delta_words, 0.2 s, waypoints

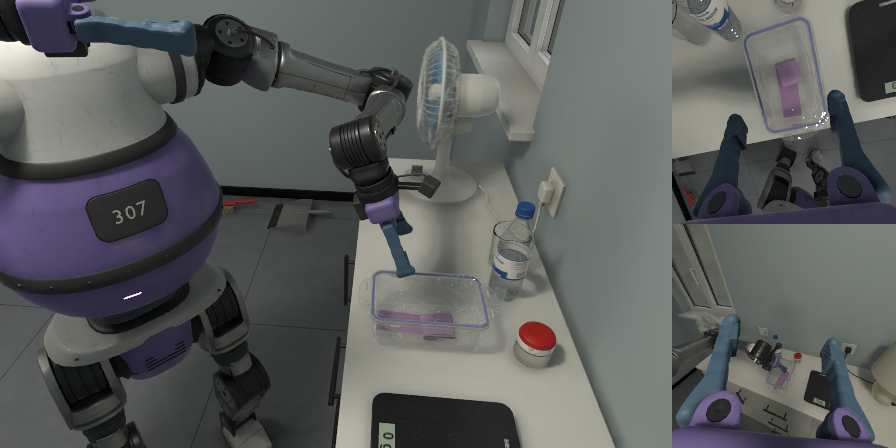R -149 87 474, 95 7 29, 26 31 -91, 100. L 115 499 626, 39 92 -5, -10 -1 -99, 100. Camera 1483, 0 58 81, 100 0 0

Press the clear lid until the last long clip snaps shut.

R right 1 L left 3 up 2 near 2 tipaway 0 open 1
